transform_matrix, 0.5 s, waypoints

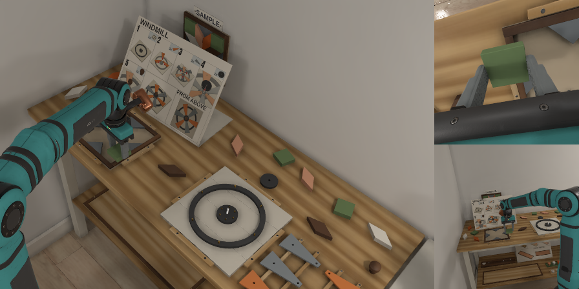R 496 344 74, 0 -1 -100, -15 99 -1, 53. Camera 74 -638 1176, 45 54 -71, 81 -59 7
matrix: -0.989 -0.148 0.003 0.496 -0.148 0.989 -0.005 0.344 -0.002 -0.006 -1.000 0.074; gripper: 0.053

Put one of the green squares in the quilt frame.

matrix: -0.988 -0.157 0.005 0.491 -0.157 0.988 -0.001 0.393 -0.004 -0.002 -1.000 0.056; gripper: 0.047
